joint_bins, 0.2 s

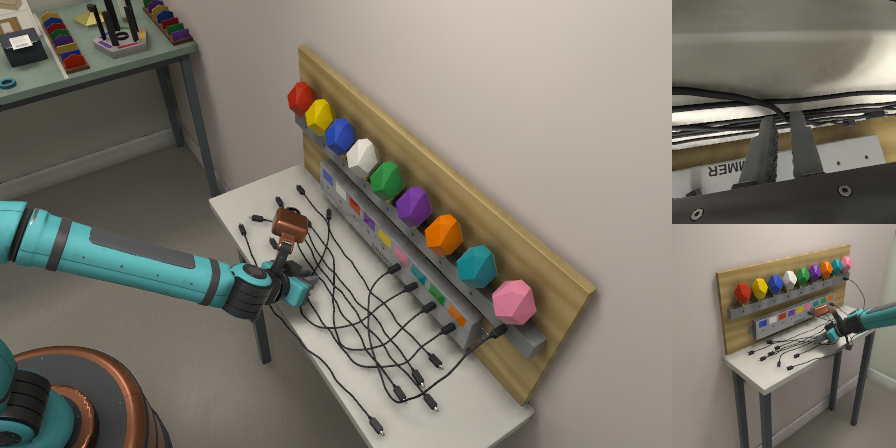R joints 3 2 119 68 37 -94, 754 85 841, 59 52 -62, -66 75 0, 13. Camera 682 -624 1761, 13 68 -72, 98 -18 0

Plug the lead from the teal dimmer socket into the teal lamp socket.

128 128 128 128 128 128 48
